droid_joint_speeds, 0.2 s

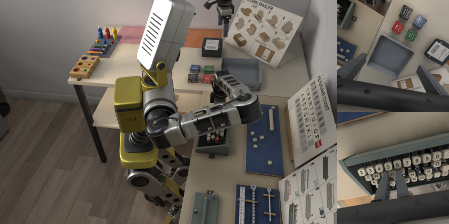R joints 107 5 -105 108 -77 73 114, 315 48 75, 0 0 -100, -27 -96 0, 14. L joints -13 129 26 88 128 -99 15, 388 392 316, 0 0 -100, 0 100 0, 110. Torso joints 376. Base. Camera 73 -932 1051, 1 73 -69, 99 -7 -7

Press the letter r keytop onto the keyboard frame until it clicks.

[-0.03, -0.01, -0.04, 0.02, -0.05, -0.04, 0.04, 1.00, 0.00, 0.00, 0.00, 0.00, 0.00, 0.00, 0.00, 0.00, 0.000, 0.000, 0.000, 0.00]
